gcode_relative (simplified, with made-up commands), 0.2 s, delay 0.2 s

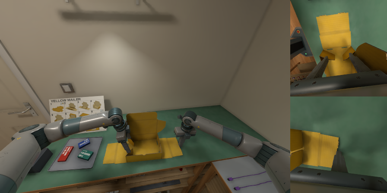R 561 -271 17, -1 3 -100, 7 -100 -3, 0. L 536 96 79, 2 -18 -98, 100 9 1, 88. Base. Camera 144 -5 684, 86 -2 -52, -2 -100 0

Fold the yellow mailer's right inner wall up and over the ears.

T1 G91 G1 X-1.1 Y5.0 Z0.6 A8.3 B-2.0 C0.2 S0.0
T2 G91 G1 X0.0 Y0.0 Z0.0 A0.0 B0.0 C0.0 S88.9
